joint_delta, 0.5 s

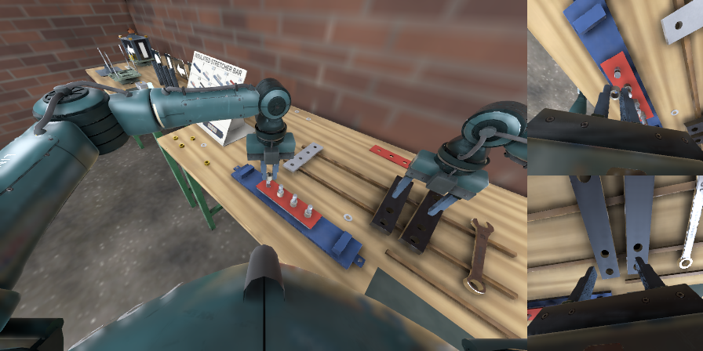R joints 80 82 -77 118 -90 93 -103, 368 -372 101, 0 0 -100, -65 -76 0, 68. L joints 93 11 -92 87 93 -89 79, 452 -15 106, 0 0 -100, 6 -100 0, 17. Torso joints 376. Base. Head 0 46. Camera 110 0 455, 70 0 -72, 0 -100 0

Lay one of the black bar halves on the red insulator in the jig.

R460564492412487451427500 L500500500500500500500483
